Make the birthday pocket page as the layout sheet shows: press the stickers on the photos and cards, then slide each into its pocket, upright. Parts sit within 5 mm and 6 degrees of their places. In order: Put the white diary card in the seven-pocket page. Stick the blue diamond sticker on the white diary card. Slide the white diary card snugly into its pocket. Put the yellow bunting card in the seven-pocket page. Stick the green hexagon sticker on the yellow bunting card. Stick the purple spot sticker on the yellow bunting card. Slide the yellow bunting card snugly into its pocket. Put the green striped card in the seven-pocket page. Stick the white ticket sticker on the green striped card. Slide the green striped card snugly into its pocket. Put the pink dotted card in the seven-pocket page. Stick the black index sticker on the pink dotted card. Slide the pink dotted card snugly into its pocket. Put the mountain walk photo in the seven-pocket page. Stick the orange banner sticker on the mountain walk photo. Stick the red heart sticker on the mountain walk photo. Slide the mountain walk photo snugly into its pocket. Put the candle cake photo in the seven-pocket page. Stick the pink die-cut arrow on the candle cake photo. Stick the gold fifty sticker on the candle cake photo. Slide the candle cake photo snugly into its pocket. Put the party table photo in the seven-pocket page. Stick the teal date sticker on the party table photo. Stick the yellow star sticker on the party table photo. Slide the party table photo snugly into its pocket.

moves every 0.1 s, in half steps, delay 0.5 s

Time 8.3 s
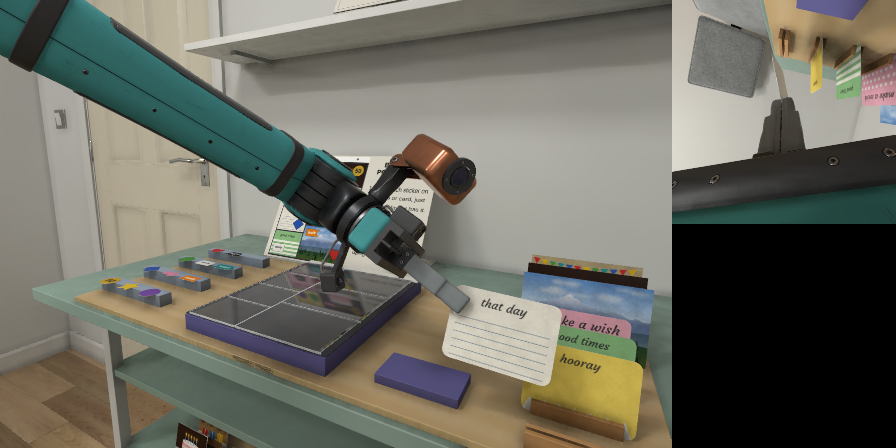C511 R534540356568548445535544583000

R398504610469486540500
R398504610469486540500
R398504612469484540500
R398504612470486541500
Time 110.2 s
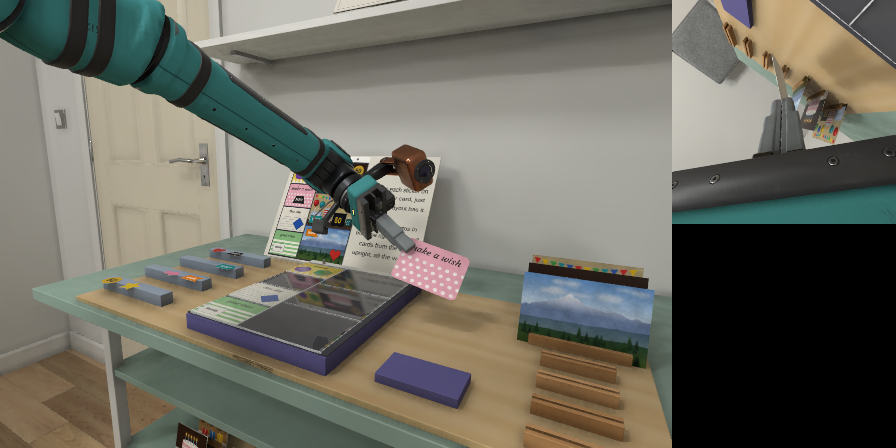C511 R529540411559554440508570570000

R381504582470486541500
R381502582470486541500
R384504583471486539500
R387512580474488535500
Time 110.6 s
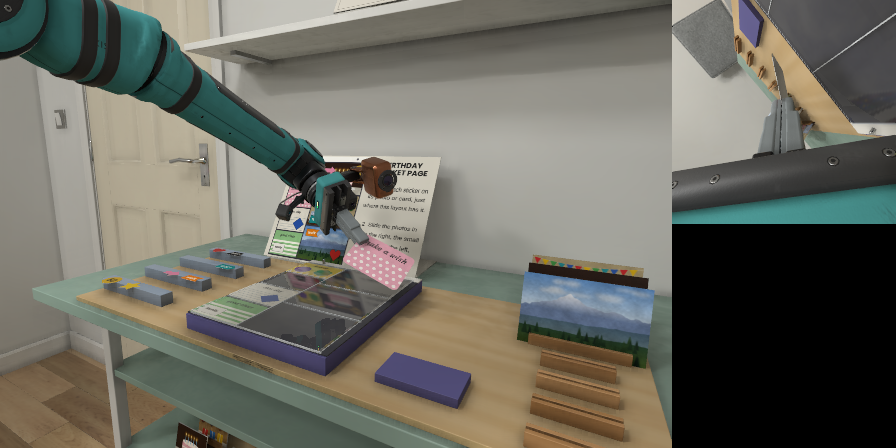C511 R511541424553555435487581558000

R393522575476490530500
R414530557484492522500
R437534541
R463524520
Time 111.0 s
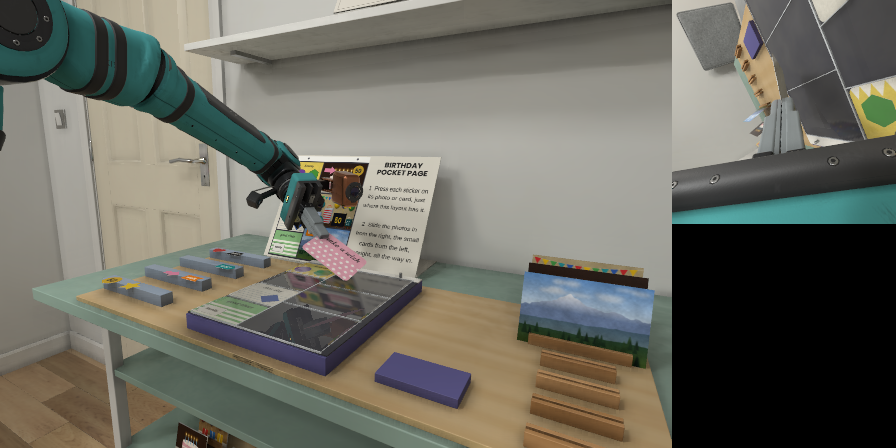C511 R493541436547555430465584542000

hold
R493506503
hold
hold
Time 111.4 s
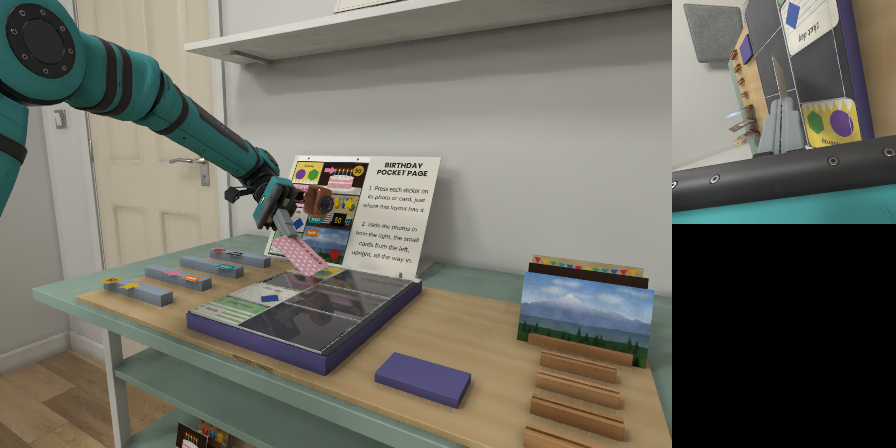C511 R477545447543553427450582530000

hold
hold
hold
hold
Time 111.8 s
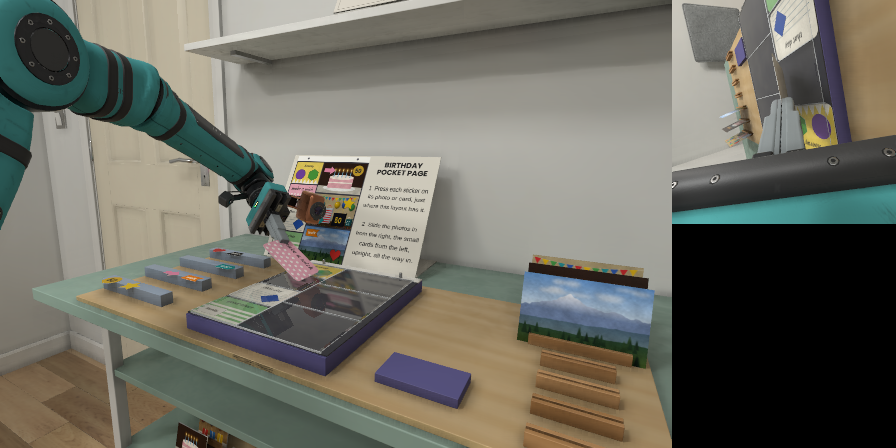C511 R474547449542553426449581529000

R501498497
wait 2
R494514501499500503500
R488530503500500504500
R485542505501500508500
R483544505503500507500
R486548504506500508500
R488548503506500508500
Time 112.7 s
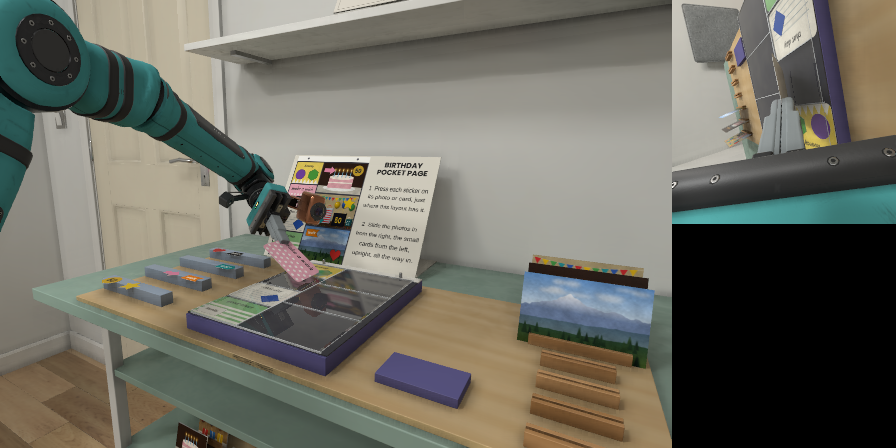C511 R474548449542553426449581529000

R492542501
R497534499503500507511
R501528497
R503522497502500505512
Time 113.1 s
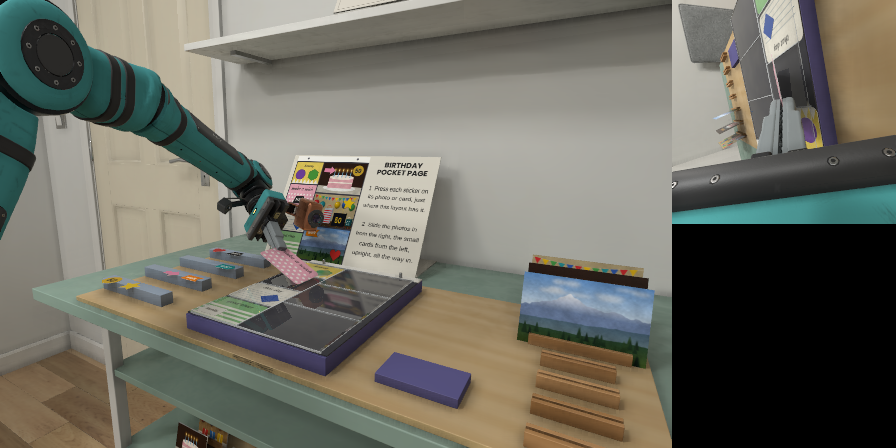C511 R472552450541554426447580529002

R503514497
R501510497
hold
hold
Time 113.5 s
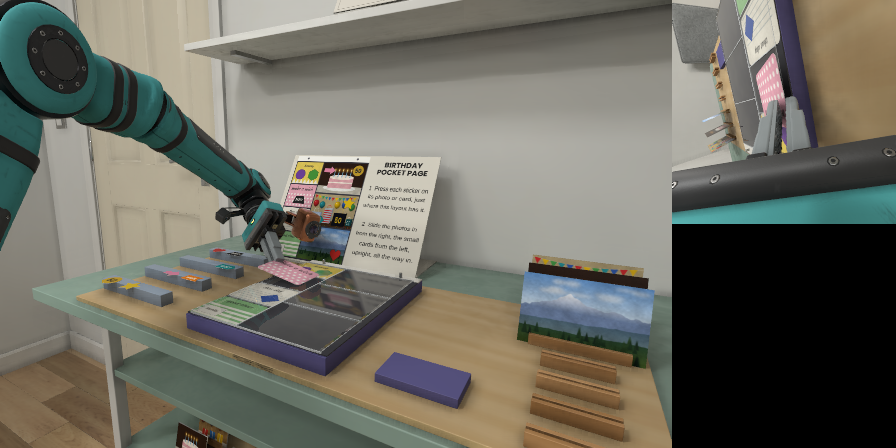C511 R471559451540556427445578530010

hold
hold
R486486513504504498500
R473474527510506498500
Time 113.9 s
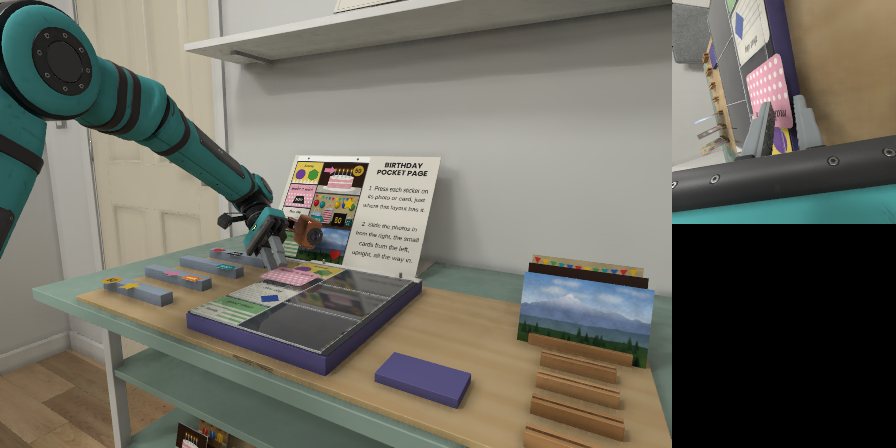C511 R471562451538557428444577531022

R467470534521514498500
R467472530532518499500
R473476523541524499500
R474476520546526500500
R477478521548528499500
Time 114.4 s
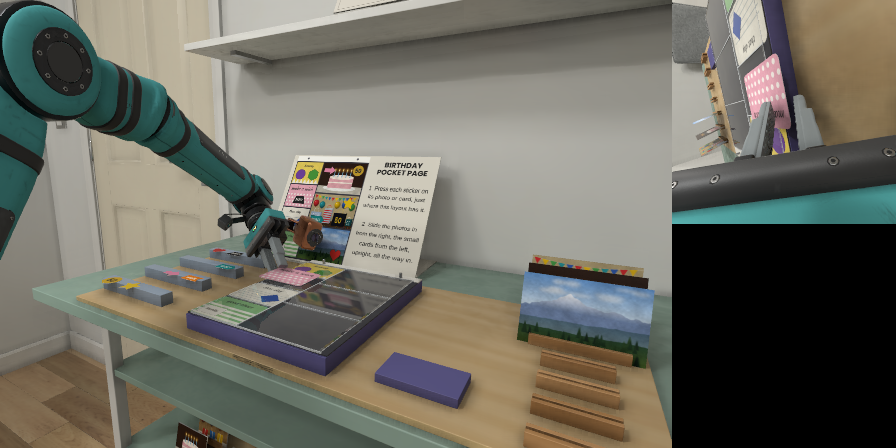C511 R471562451538558428444576531022

R477478521548528499497
R477478521548528499500
R477478521548528499500
R475480522547528497500
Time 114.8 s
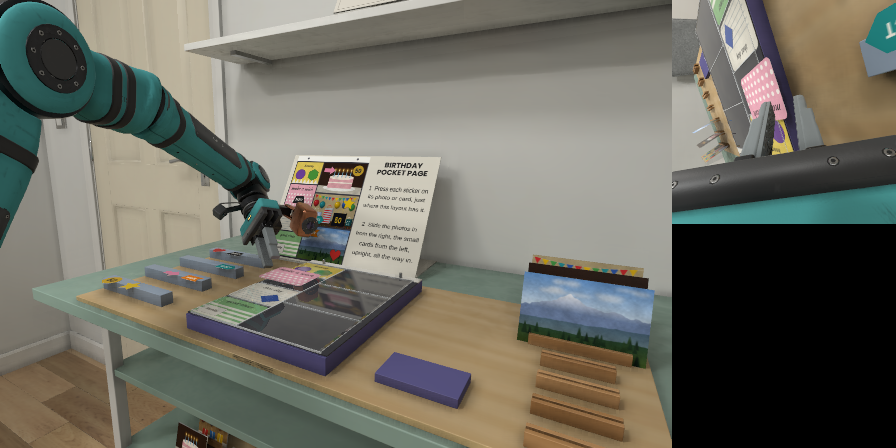C511 R466558456533567433447572546022

R475484524547528497500
R474490526548526499500
R473496527548526499500
R471500528548526499500
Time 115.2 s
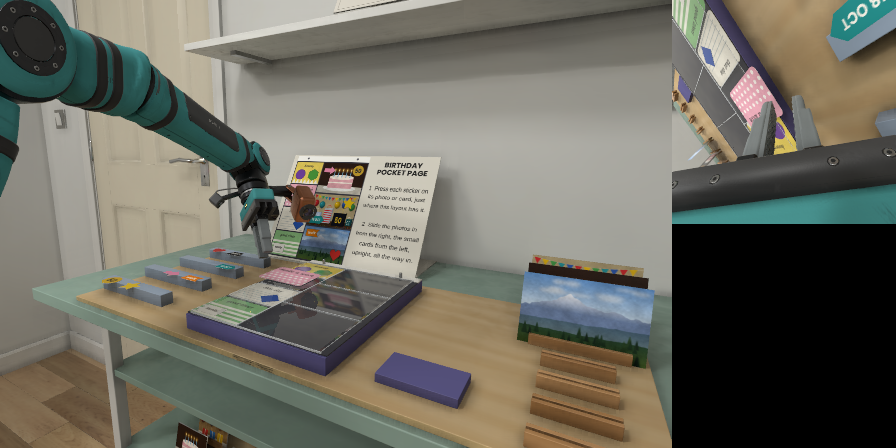C511 R463555459525581447456558569019

R470504531548528499500
R470504531548528499500
R470504531548528499500
R472504530548526499500
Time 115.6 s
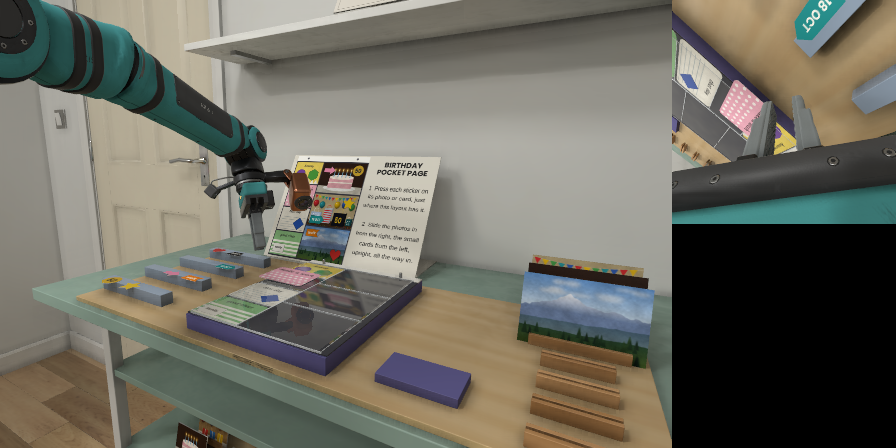C511 R459553463519592465468539586019

R472504530549526498500
R473502529549528498500
R473502529549528498500
R473502529548528499500
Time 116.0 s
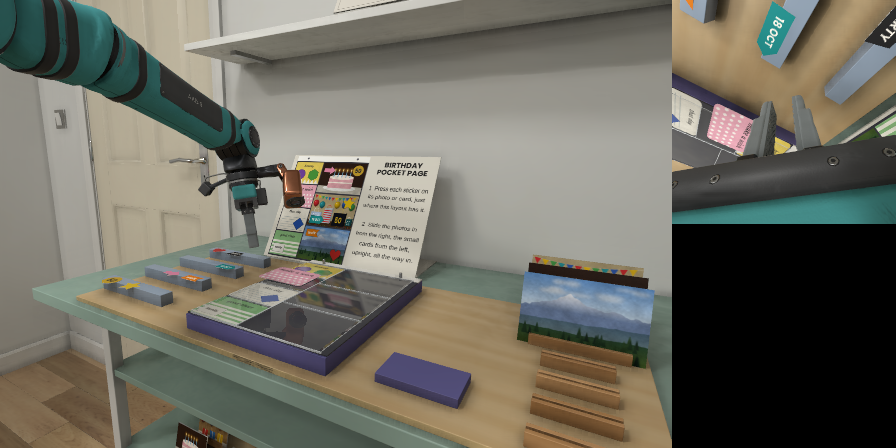C511 R455554468516598486482516597019

R473500529547526497500
R473500529547526497500
R473498529547526497500
R475498528548526499500
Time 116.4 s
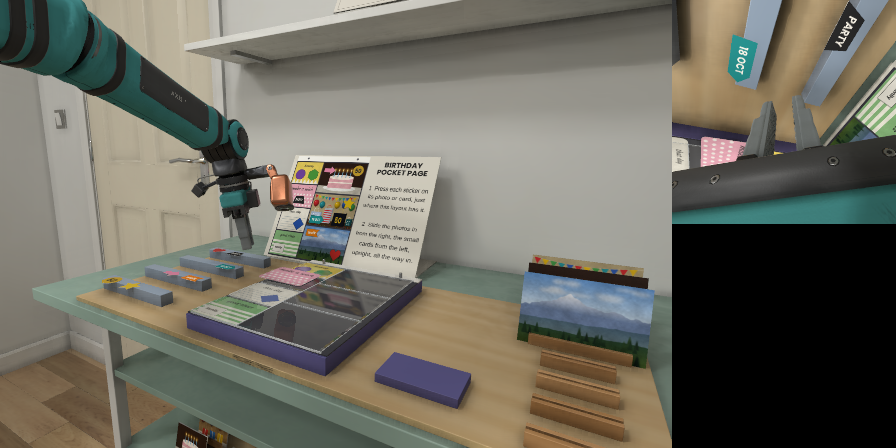C511 R450555472517598509496492600019

R475498528548528499500
R474498526548528499500
R474498526548528499500
R476502526547526497500
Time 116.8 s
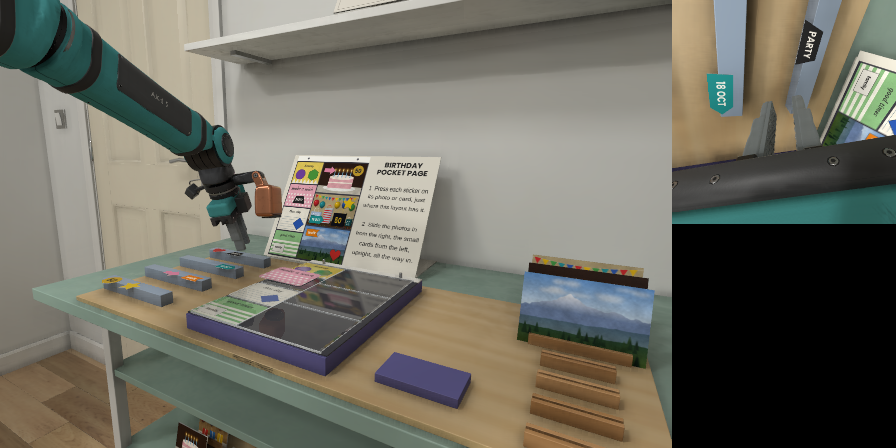C511 R447556477521593530510468594019

R475508524543524499500
R479522518534516498500
R485532511522510501500
R491530504
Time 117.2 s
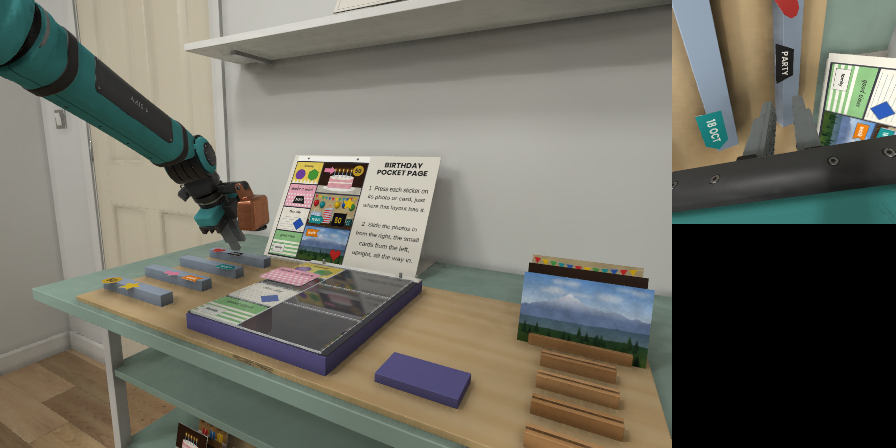C511 R443556482527583548523446581019

hold
hold
hold
hold
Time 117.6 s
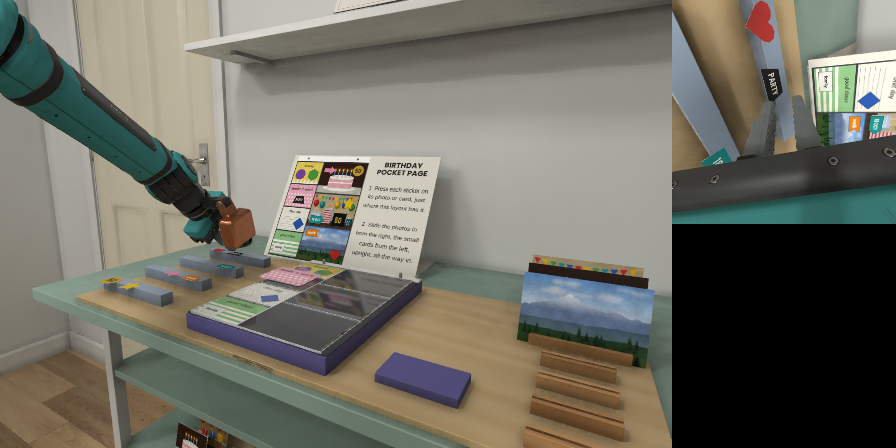C511 R440557485536570561532429563019

hold
R505504507502502499500
R509510511
R512516517
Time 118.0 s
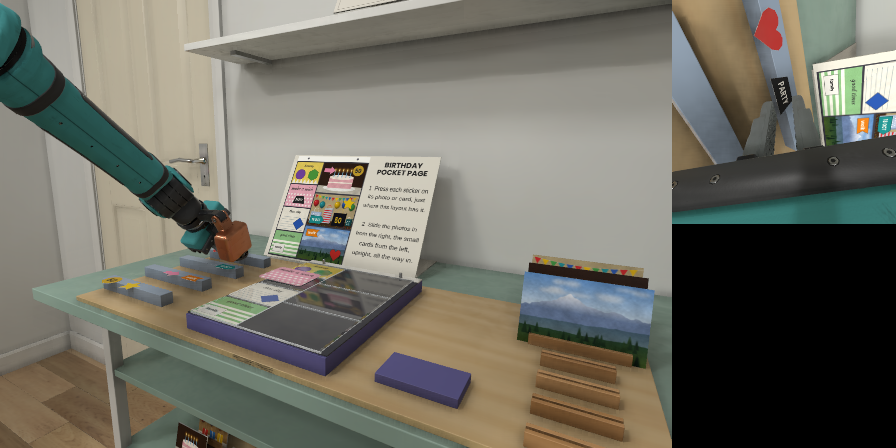C511 R438561486536568564533426559019

R512514517
R509502511
R508492508
R504484505
R503480503502502499494
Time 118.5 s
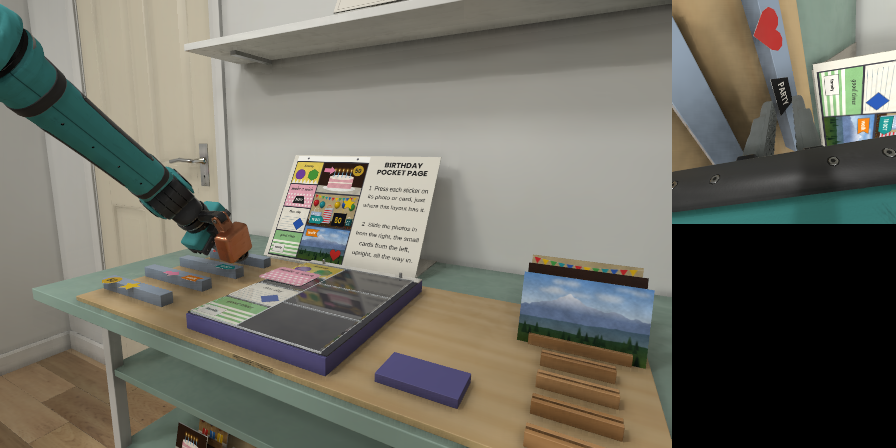C511 R439562487537567564534426558019

R504476505
R503476503502500499487
R500488500
R499498498
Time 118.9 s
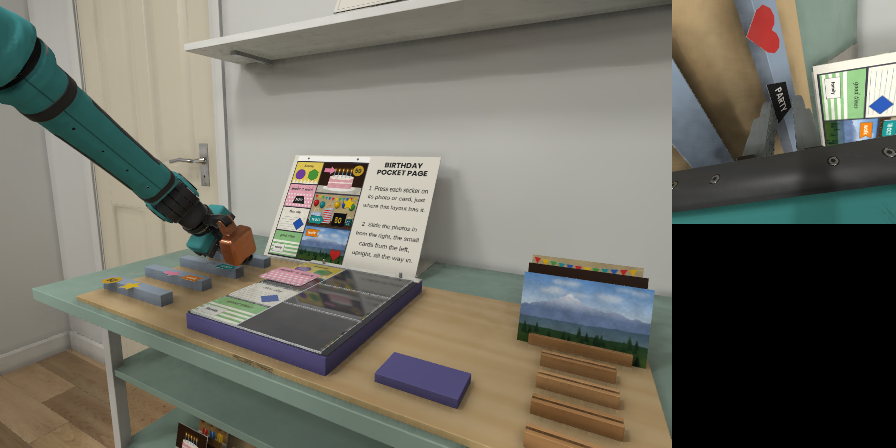C511 R440563489537567564534426558020

R498502495
R497504493500500500494
hold
R498496496
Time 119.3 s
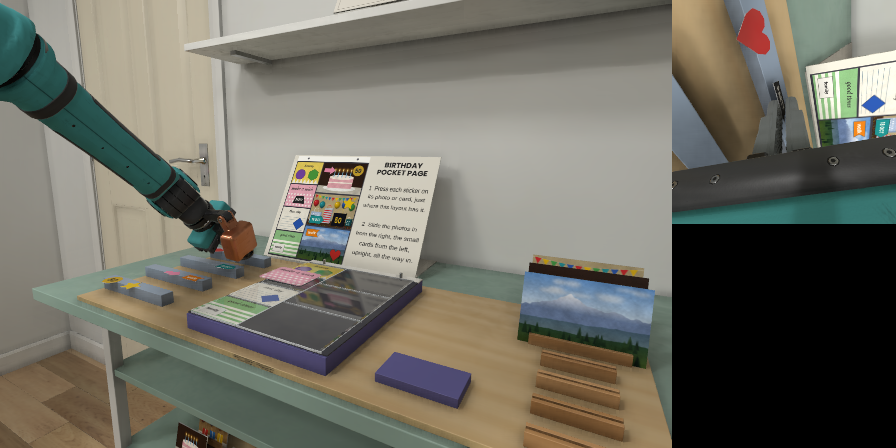C511 R441561490538567564534425557006

R499474498
R503450492
R519440468496500502500
R541446439493500503500
